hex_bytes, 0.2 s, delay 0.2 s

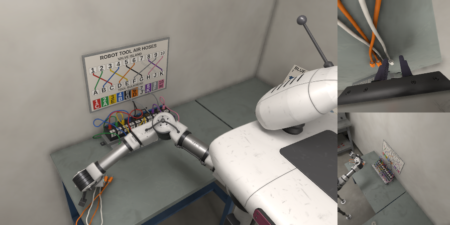R -278 998 799, -6 79 61, -100 -1 -9, 30. Base. Camera 1025, 3 60 80, 100 -6 0

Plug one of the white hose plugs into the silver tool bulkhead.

800800800800800800BA9800800800
